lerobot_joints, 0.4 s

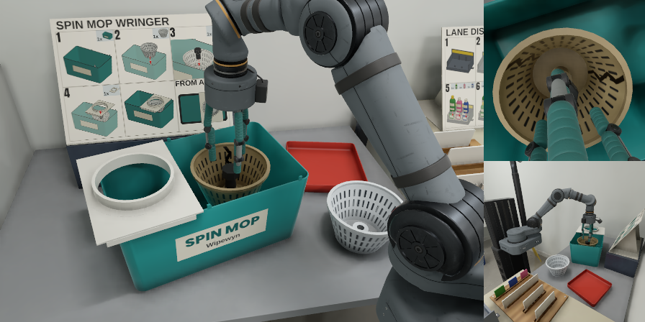R joints -70 39 38 71 -24 84 143, 489 370 196, 0 0 -100, -68 73 0, 64. Torso joints 672. Camera -190 466 691, 79 -14 -59, -16 -99 2
{"j1.pos": -70.0, "j2.pos": 39.4, "j3.pos": 38.0, "j4.pos": 71.1, "j5.pos": -24.4, "j6.pos": 84.2, "j7.pos": 143.4, "grip.pos": 50, "t1.pos": 672.2}

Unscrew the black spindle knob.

{"j1.pos": -70.5, "j2.pos": 39.7, "j3.pos": 38.5, "j4.pos": 71.4, "j5.pos": -24.4, "j6.pos": 83.2, "j7.pos": 144.5, "grip.pos": 50, "t1.pos": 672.2}
